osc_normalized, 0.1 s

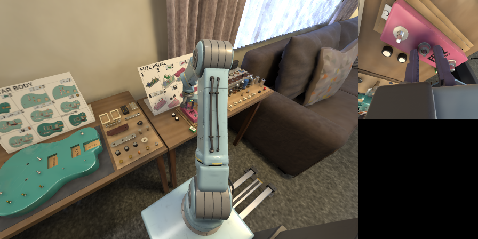R 526 -247 869, 0 1 -100, -65 -76 0, 23. Camera 7 142 1447, 58 -37 -73, -54 -84 0

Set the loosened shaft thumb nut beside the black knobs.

[0.008, -0.012, -0.003, -0.011, -0.005, -0.368, 0.35]
